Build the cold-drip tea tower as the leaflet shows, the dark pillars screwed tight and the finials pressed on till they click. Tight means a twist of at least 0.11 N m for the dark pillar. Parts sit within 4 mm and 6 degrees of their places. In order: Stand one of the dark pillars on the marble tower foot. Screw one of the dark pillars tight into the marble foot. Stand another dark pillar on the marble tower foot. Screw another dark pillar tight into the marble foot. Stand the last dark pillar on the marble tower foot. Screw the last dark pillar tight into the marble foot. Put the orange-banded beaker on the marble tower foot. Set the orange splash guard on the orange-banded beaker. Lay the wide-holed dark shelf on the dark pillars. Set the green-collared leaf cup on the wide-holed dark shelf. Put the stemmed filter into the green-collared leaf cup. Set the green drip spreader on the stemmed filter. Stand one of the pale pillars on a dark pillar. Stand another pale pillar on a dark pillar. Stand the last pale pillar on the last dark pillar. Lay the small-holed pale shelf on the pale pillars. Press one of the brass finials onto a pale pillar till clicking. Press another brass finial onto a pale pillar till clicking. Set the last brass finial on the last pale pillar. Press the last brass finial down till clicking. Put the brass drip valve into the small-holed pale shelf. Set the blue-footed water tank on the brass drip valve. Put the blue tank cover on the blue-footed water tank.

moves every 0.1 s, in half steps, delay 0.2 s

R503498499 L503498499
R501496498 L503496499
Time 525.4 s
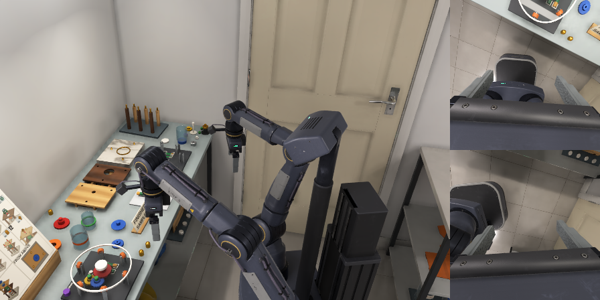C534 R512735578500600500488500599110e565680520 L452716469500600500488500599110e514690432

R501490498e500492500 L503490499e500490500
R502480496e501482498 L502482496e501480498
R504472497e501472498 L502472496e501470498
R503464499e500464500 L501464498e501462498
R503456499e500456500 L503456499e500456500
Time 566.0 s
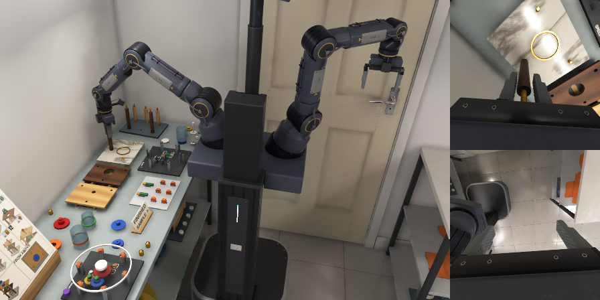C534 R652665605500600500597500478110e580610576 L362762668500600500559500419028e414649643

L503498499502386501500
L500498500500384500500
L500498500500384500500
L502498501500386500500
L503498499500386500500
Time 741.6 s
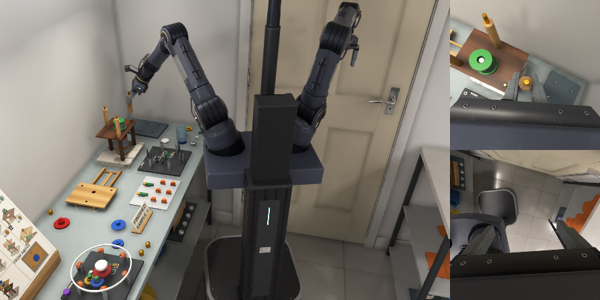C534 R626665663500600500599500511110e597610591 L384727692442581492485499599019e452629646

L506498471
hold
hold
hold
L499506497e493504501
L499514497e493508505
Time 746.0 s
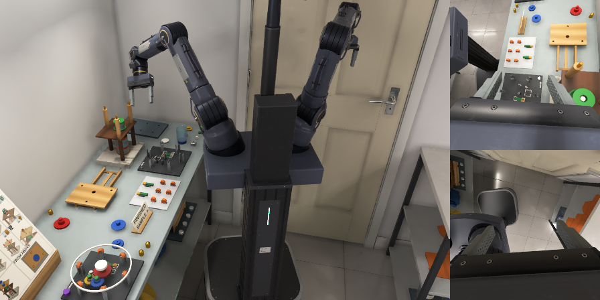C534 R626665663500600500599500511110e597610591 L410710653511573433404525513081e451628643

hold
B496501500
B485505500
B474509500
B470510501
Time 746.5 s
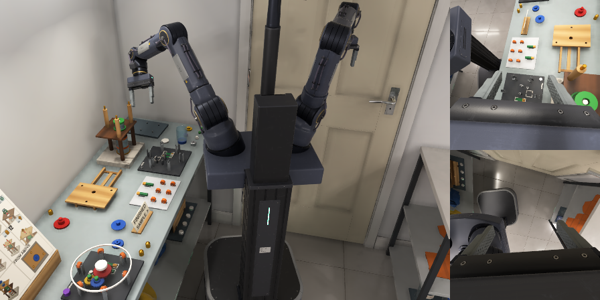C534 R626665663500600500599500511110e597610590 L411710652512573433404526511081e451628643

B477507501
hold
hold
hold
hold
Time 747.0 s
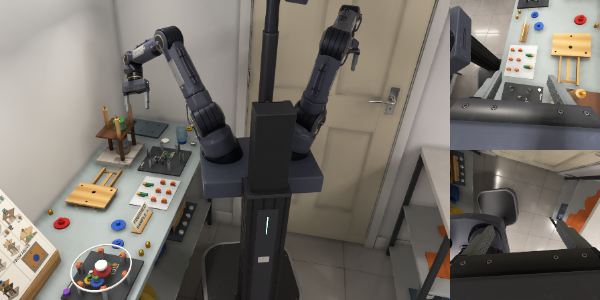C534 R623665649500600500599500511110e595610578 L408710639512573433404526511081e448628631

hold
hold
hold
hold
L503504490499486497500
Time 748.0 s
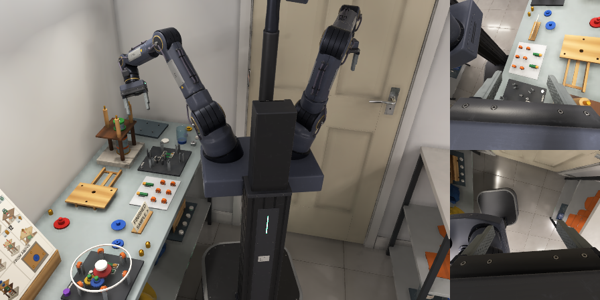C534 R624665652500600500599500511110e595610579 L409712637529572436405531492081e445631632

L507528461513422484500
L504528462514422485500
L500530464517424489500
L498532465518424491500
L495534466521422495500
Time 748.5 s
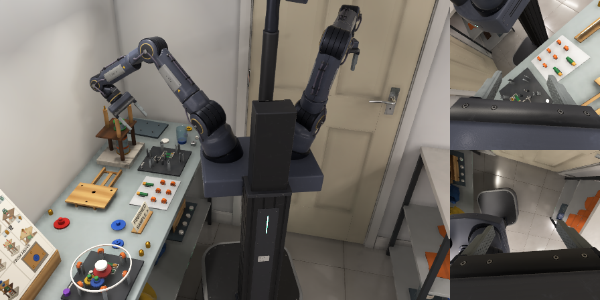C534 R624665651500600500599500511110e595610579 L410720627571567478437547439081e432637625

L492536467521422498500
L488538467521424502500
L486536466521424506500
L482536464520424510500
L481536463519424512500
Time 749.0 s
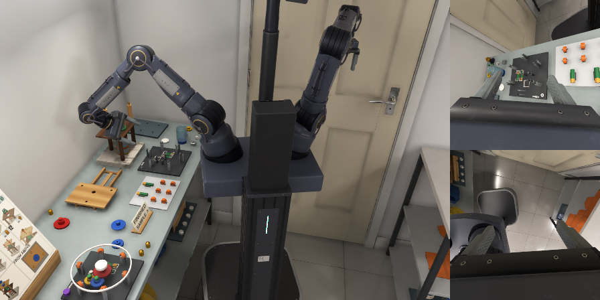C534 R624665651500600500599500511110e595610579 L408730619568562540489562423081e423640611

L479536462517426515500
L478536460513424518500
L475536456511424519500
L475536453508424520500
L475538449502422521500
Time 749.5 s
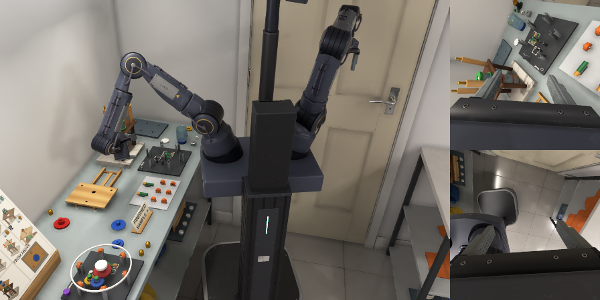C534 R624665651500600500599500511110e595610579 L403740609516556581530575442081e418642597

L475536447500426522500
L476536445495426522500
L476536441494422521500
L477538439490422520500
L481546436486424518500
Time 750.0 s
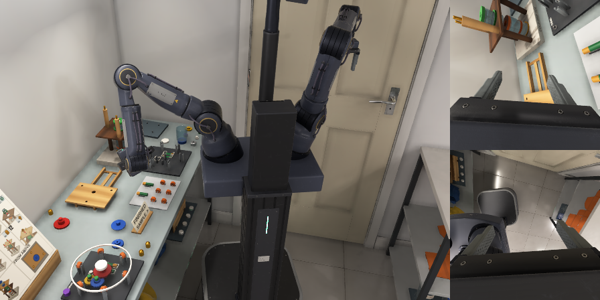C534 R624665651500600500599500511110e595610579 L396750595452551571545584471081e413650586

L486566444486434515500
L492580455488450510500
L496574473493470505500e477596497
L499554488496486503500
L501528498
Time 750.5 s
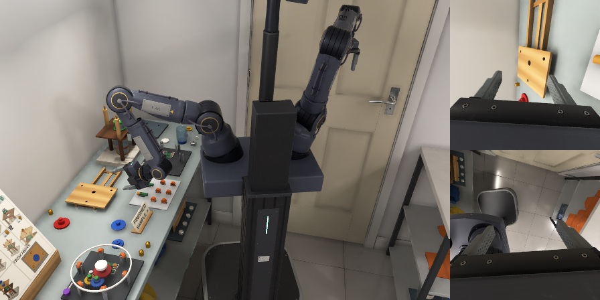C534 R624665651500600500599500511110e595610579 L392764581415546525545589489081e406670581

hold
hold
hold
hold
hold
L499498502
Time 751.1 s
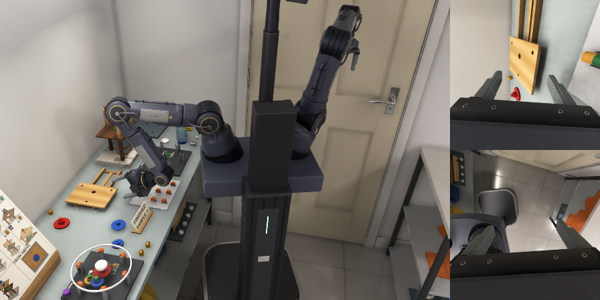C534 R624665651500600500599500511110e595610579 L392772580413545518544589491081e404679581

hold
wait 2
L495502502
L485506503
L470510507
L458514508
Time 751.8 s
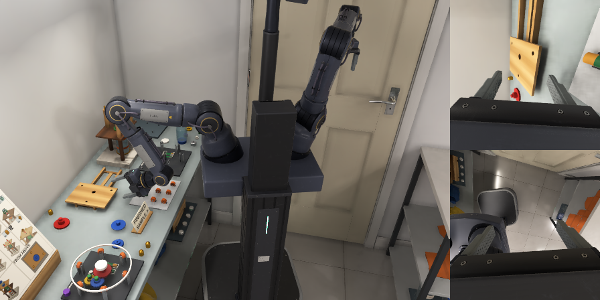C534 R624665651500600500599500511110e595610579 L391772580413545519545589491081e404679581

L454516510
L457516509
L464512509
L472508506
L479506505
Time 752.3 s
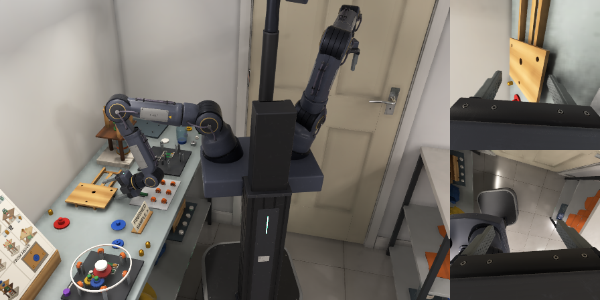C534 R624665651500600500599500511110e595610579 L381776582413545519544589491081e404678583

L485506503
L487504503
L492504503
hold
hold
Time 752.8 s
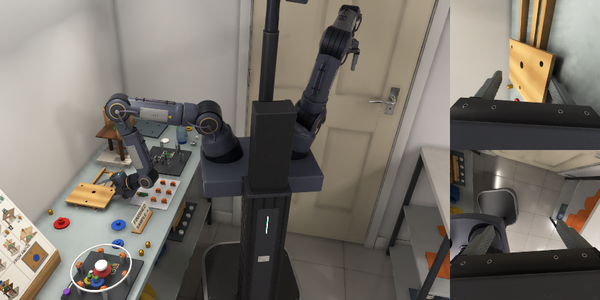C534 R624665651500600500599500511110e595610579 L375778583413545519544589491080e404678585

L500500500500502500460
L500500500500502500460
L500500500500500500460
hold
hold
hold
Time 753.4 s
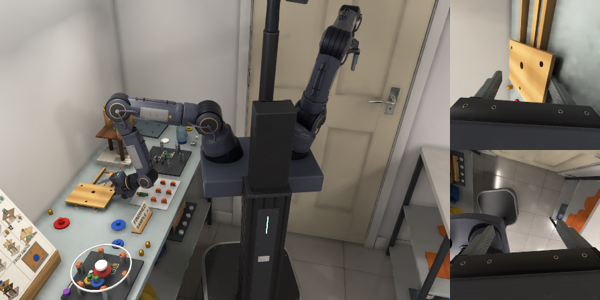C534 R624665651500600500599500511110e595610579 L375778584413546519545589490080e404677585

L500500500499500502460
L501498498499500502460
L501498498500500500460
L501498498500500500464
hold
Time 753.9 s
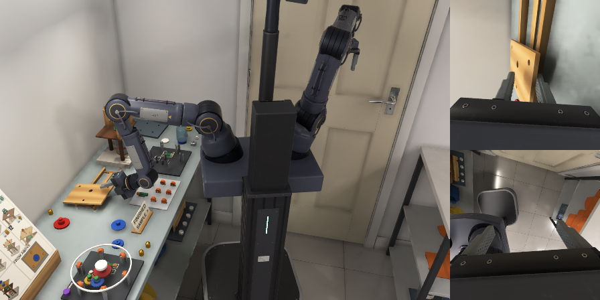C534 R624665651500600500599500511110e595610579 L375779584413545519544589490029e404678585

hold
hold
hold
L507500499501500498500
L512494499501500503500e498502504
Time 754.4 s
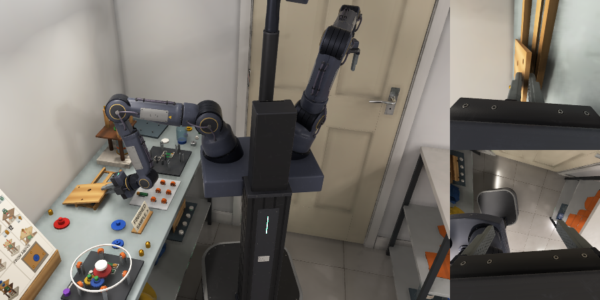C534 R624665651500600500599500511110e595610579 L374778583412543519542590491011e404678584

L519488498502500505500
L522478496502500510500e501504480
L520460497502502510500e507484465
L514438503502504510500e510458471
L504412522502514510500e514430498
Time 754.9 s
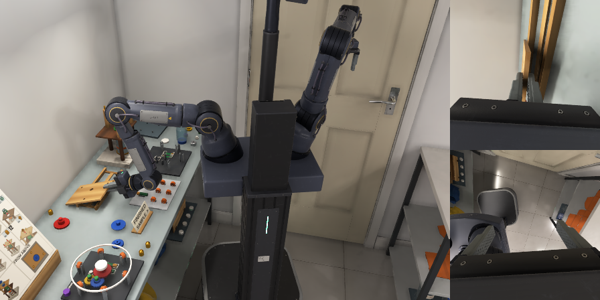C534 R624665651500600500599500511110e595610579 L377774583409536520535593492008e404681583

L498400539503526508500
L493396557504536509500
L493398566503542511500
L493402571503544511500
L493400571506546510500
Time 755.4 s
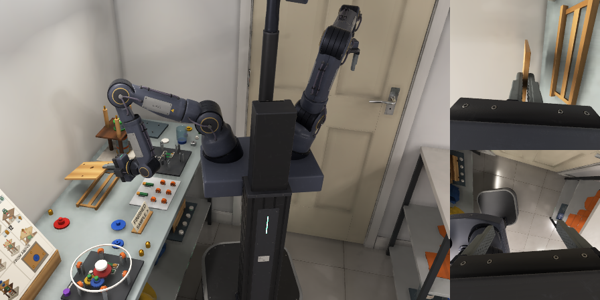C534 R624665651500600500599500511110e595610579 L377751592413529539527596488008e408661582

L493398571507546508500
L496400570507546508500
L495400572509548509500
L497406572510548507500
L496416581512554508500
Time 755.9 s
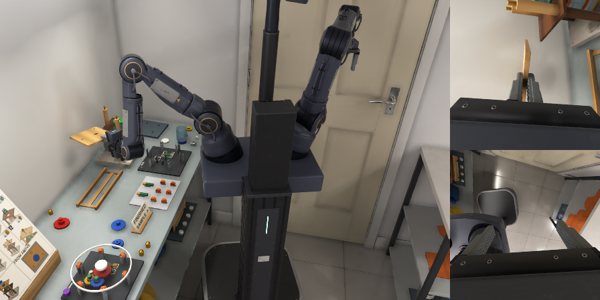C534 R624665651500600500599500511110e595610579 L375725611435521573514598485008e421639586

L498432591512562506500
L497458597515570506500
L498480600516572504500
L498502591515566501500
L498514578513556500500
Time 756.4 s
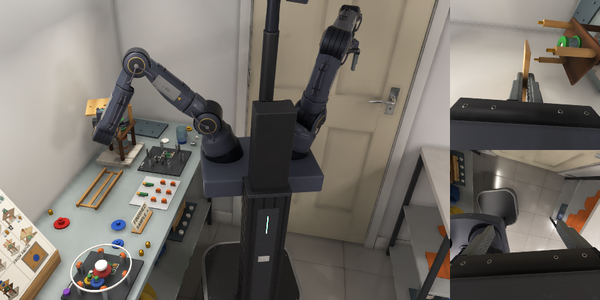C534 R624665651500600500599500511110e595610579 L374708634484509598502600491008e424635590

L501524550511538501500
L501526525506520501500
L503516508
hold
hold
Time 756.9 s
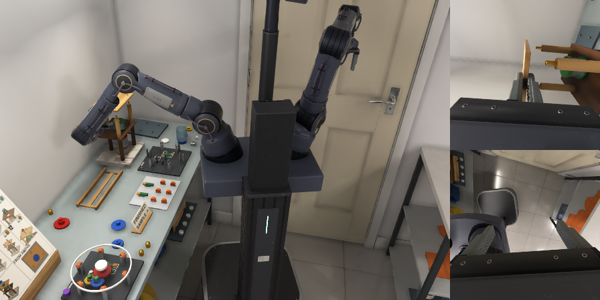C534 R623665651500600500599500511110e595610579 L374714648521501598500600499008e412653595

hold
hold
hold
L501498498503500499500
hold
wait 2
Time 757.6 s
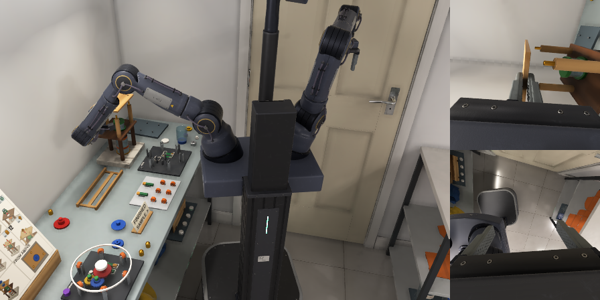C534 R624665651500600500599500511110e595610579 L374714649521500598500600500008e411654595

L504504497
L504512497
L504522497e492518507
L504524497
L503522499
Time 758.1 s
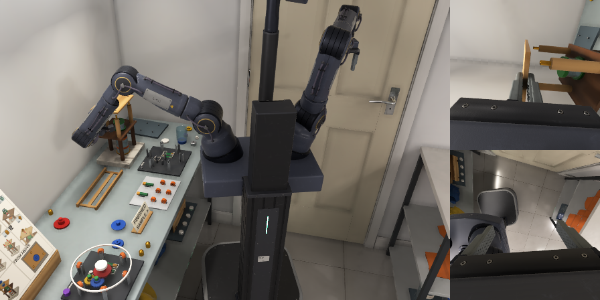C534 R624665651500600500599500511110e595610579 L374716648521500598500600500008e411655595

L501516498
L503514499
L503516499
L503516499
L501514498
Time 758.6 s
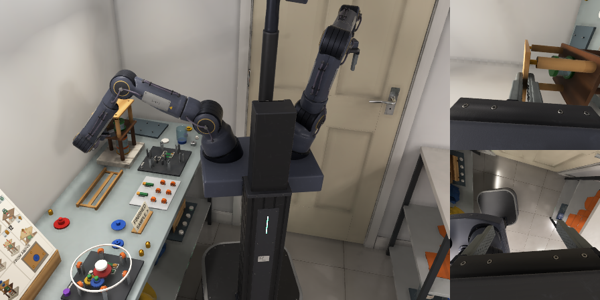C534 R623665651500600500599500511110e595610579 L374722648521500598500600500008e409659596

L503506499
hold
hold
hold
L503498499500500500514
hold
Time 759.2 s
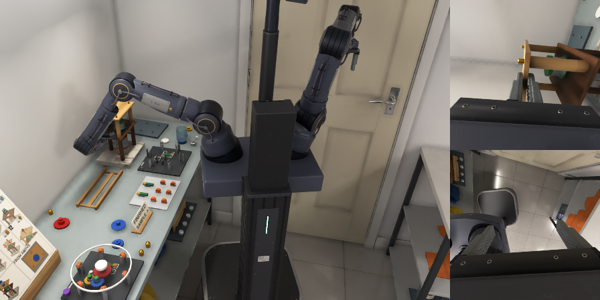C534 R623665651500600500599500511110e595610579 L374724648521500598500600500008e408662596

hold
hold
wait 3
L500498491
L498498479
L494494463
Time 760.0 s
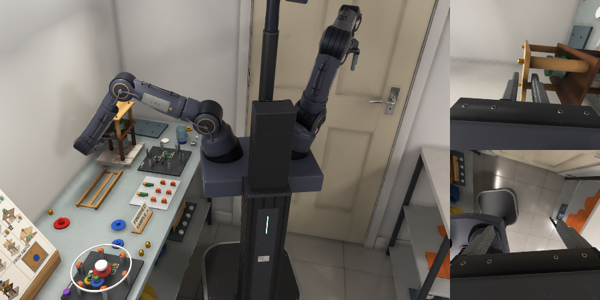C534 R623665651500600500599500511110e595610579 L374724648521500598500600500022e408662596

L492488451e500498464
L500458464495506497500e511470470
L514426487488512494500
L535424507471524487500
L553450511455534479500
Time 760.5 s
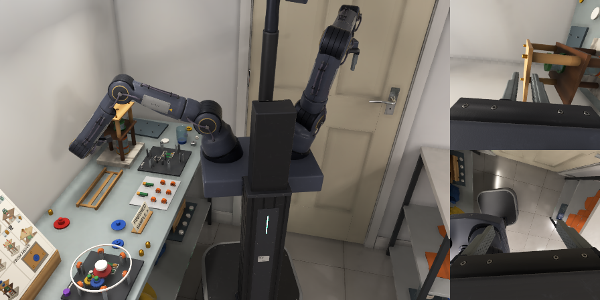C534 R623665651500600500599500511110e595610579 L372721639522501598501600499022e408660590

L560478510443540480500
L560492506441544483500
L561496504439548491500
L557502502442548499500
L555502501444552507500
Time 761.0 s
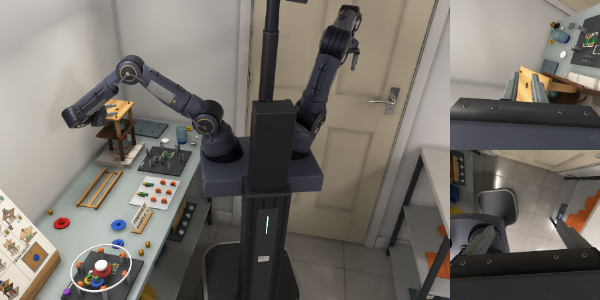C534 R624665651500600500599500511110e595610579 L385710641552532579509590458022e417644598

L553504498448554514500
L547502497455556522500
L543502495461560527500
L537500494470564532500
L533500497478564534500
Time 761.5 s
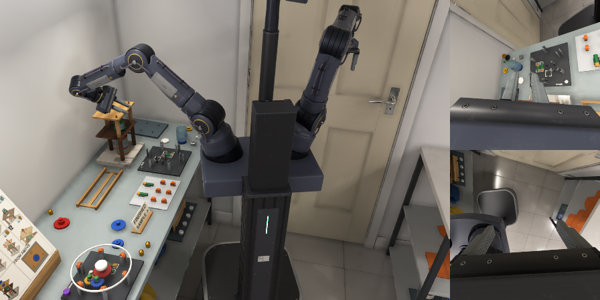C534 R623665651500600500599500511110e595610579 L397711642572562532480562424022e424638612

L529500497485566537500
L526500498492566537500
L524500501501568534500
L521498504509568531500
L519498507515568528500
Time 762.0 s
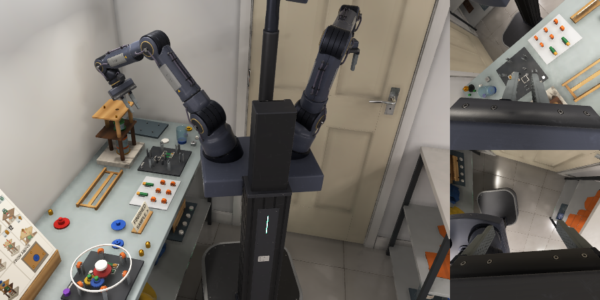C534 R624665651500600500599500511110e595610579 L406712641547585475420528447022e438627618

L520498510518568523500
L523498512522572518500
L522498514523570512500
L524498515526572507500
L526498515527570500500
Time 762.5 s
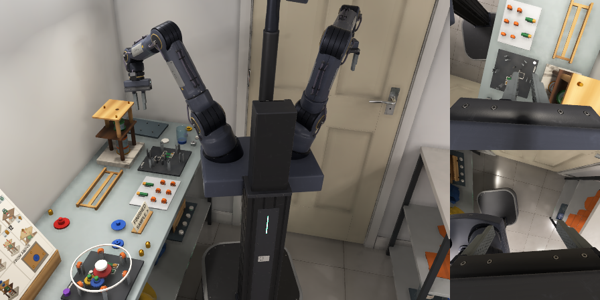C534 R624665651500600500599500511110e595610579 L412712644506595471401509508022e450617607

L528496515525568495500
L527496514522566489500
L523498512517556489500
L519498507512542490500
L512498504505524494500
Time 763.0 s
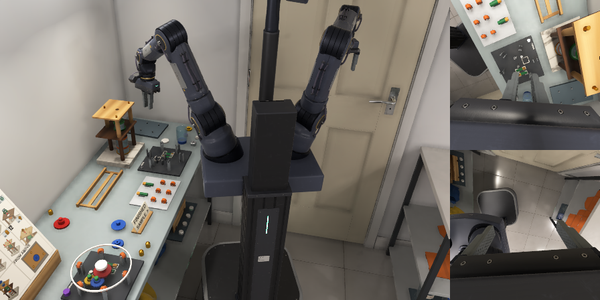C534 R624665651500600500599500511110e595610579 L418711648495600494426501567022e455613594

L504498500502510496500
hold
hold
hold
hold
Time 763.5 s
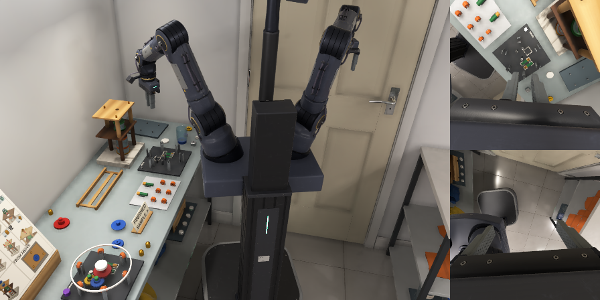C534 R624665651500600500599500511110e595610579 L421711649500600500441500581022e456612592

B500500502
B499499510
B498497522
B497496536
B496494548
B496493558
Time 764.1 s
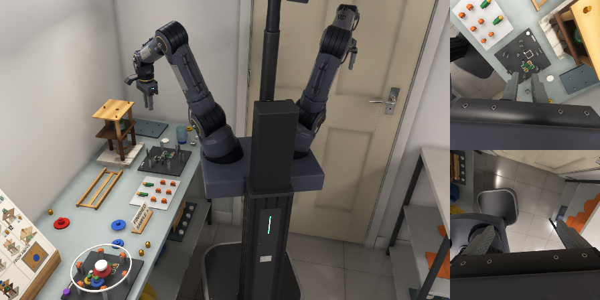C534 R621665655500600500599500515110e595610580 L419711644500600499437500578022e456612590

B495492568
B495492574
B494491577
B494490579
B494491576
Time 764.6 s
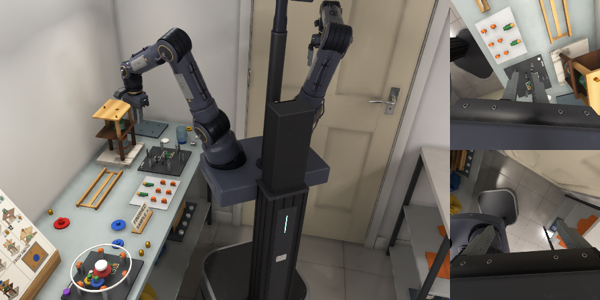C534 R606665670500600500593500538110e598610591 L412711612500600500421500561022e460612570

B495491573
B495492568
B495493559
B496495546
B497496535
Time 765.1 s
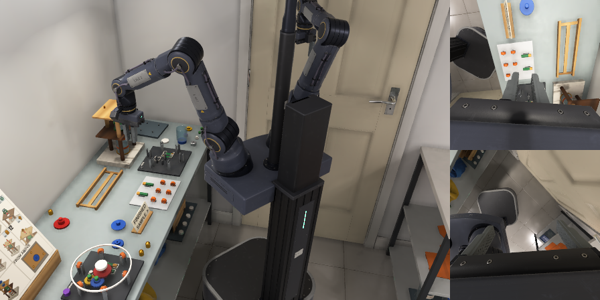C534 R586665683500600500580500561110e599610605 L413711576500600500408500538022e472612547

B498497522
B500499510
B501500509
B502501519
B504501533
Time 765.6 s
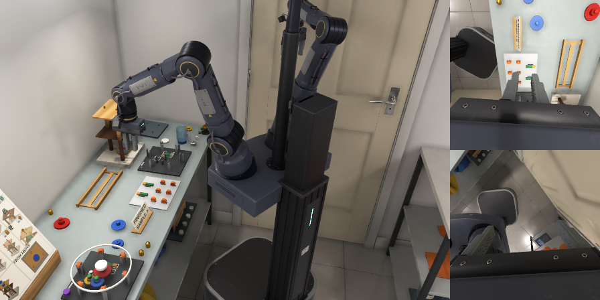C534 R578665686500600500574500568110e598610610 L416711564500600500404500530022e478612539

B506502546
B507503557
B508504567
B509504574
B509503576
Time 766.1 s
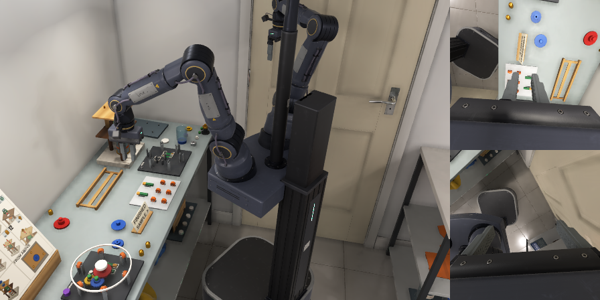C534 R559665690500600500562500578110e591610617 L417711544500600499401500515022e482612531

B509503578
B509504578
B509504575
B508503568
B507503558
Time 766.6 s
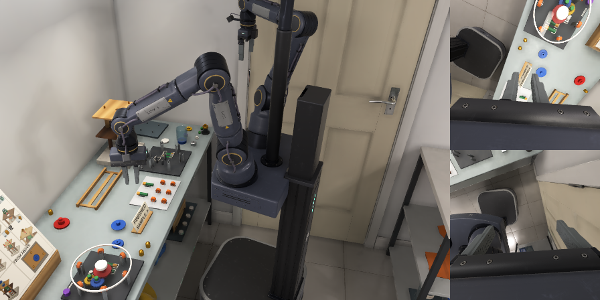C534 R523665690500600500538500592110e574610628 L427711511500600500401500487022e493612516

B506502548
B505502537
B503501524
B501501512
B499500509
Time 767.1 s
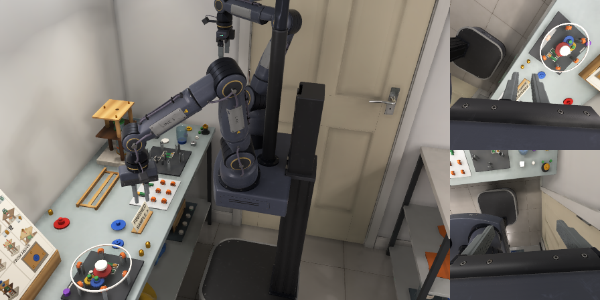C534 R501665684500600500521500598110e561610634 L438711491500600500405500469022e503612507

B498500517
B496501532
B494502545
B493502555
B492502566
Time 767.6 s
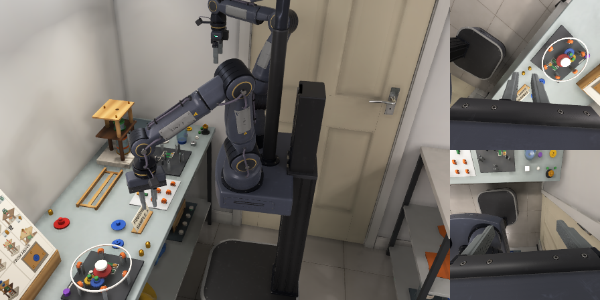C534 R494665680500600500514500599110e557610634 L446711483500600500408500462022e509612504

B491502573
B490502576
B490503579
B490503577
B491502573
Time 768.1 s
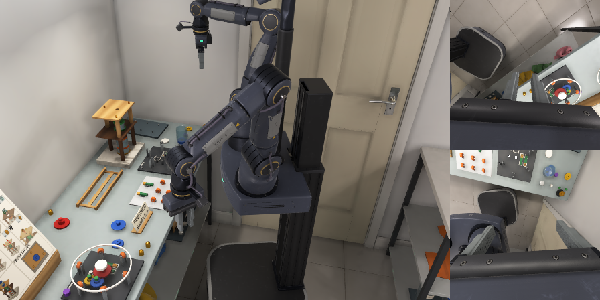C534 R475665664500600500488500599110e549610635 L479711461500600500420500440022e532612497

B492502567
B493502558
B494502548
B495501537
B497501524
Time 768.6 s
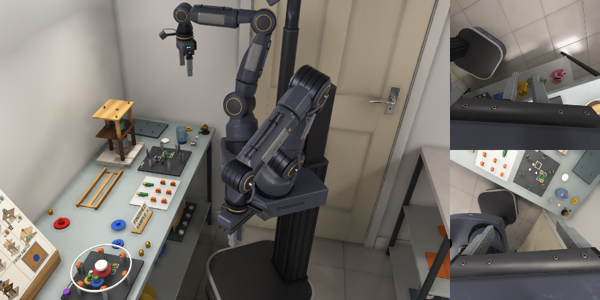C534 R461665644500600500465500594110e539610634 L514711448500600500437500422022e558612496

B499500511
B501499509
B502498518
B503497532
B504495545
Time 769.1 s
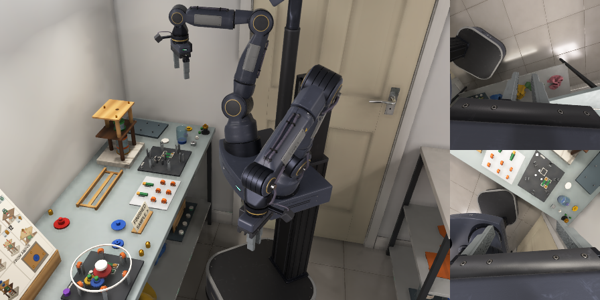C534 R458665638500600500458500591110e536610633 L524711446500600500442500418022e567612497

B505494555
B505493565
B506492573
B507491575
B507491578
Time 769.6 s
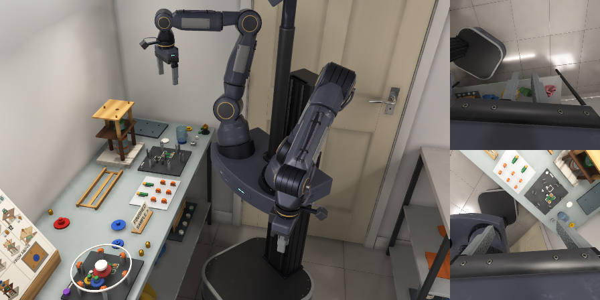C534 R445665620500600500441500581110e523610631 L547711445501600500460500409022e577612503

B507492578
B507493573
B507493568
B505493560
B504494549
